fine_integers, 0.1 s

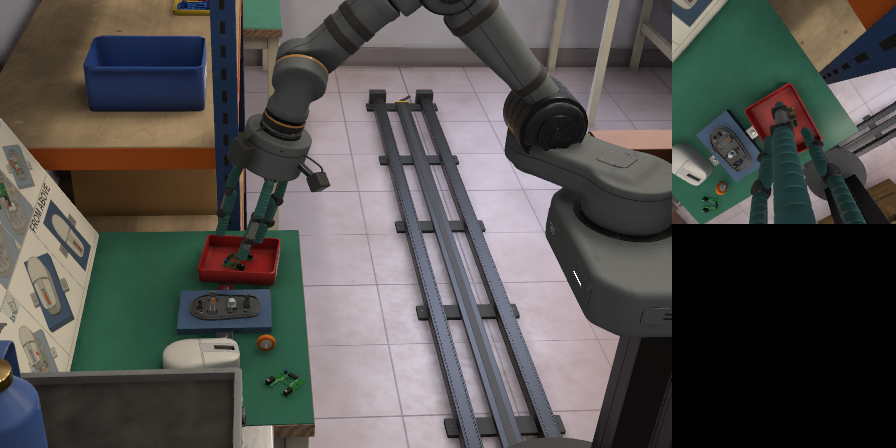R 635 -82 52, 30 0 -95, 9 -100 3, 57. Camera 610 1131 851, -9 -84 -54, -100 8 4
63516,-8249,5184,30895,1419,4772,5669

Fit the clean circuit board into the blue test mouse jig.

63130,-6496,7384,31112,-413,4550,5669
